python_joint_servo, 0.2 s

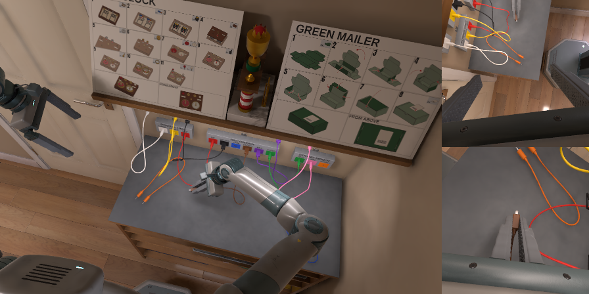R joints 68 40 -87 98 93 -57 -61, 583 -85 89, -5 53 -85, 93 33 15, 12. L joints 119 65 -90 114 122 -84 -19, 504 271 489, 12 -41 -90, -96 -29 0, 128. Torso joints 765. Base. Camera 81 -250 1285, 52 8 -85, 21 -98 4
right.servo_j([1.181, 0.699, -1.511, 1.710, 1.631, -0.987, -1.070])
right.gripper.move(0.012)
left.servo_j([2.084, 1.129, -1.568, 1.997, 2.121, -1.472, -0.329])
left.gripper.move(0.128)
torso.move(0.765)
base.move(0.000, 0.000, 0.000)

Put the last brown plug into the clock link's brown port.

right.servo_j([1.223, 0.748, -1.542, 1.864, 1.363, -0.945, -0.766])
right.gripper.move(0.000)
